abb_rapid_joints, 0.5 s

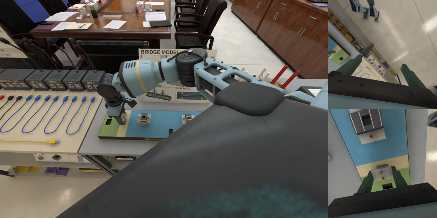R joints 97 20 -100 75 84 -75 6, 542 -107 867, 0 1 -100, -77 64 1, 49. L joints 126 65 -79 121 -68 109 -119, 358 303 1181, 0 0 -100, 0 100 0, 110. Torso joints 476. Base. Head -38 51. Camera 125 -47 1391, 50 -39 -78, -61 -79 0
T_ROB_R: MoveAbsJ [97.2,20.2,-99.6,75.3,84.5,-74.8,6.4], vmax, fine, tool0;
T_ROB_R: g_MoveTo 48.8;
T_ROB_L: MoveAbsJ [126.3,64.6,-79.3,120.9,-67.6,109.3,-118.9], vmax, fine, tool0;
T_ROB_L: g_MoveTo 110.0;
Set_torso [475.8];
Set_base [0.0,0.0,0.0];
Set_head [-37.9,51.1];

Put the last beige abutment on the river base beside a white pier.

T_ROB_R: MoveAbsJ [97.5,20.3,-99.4,75.5,84.6,-75.1,6.5], vmax, fine, tool0;
T_ROB_R: g_MoveTo 63.8;
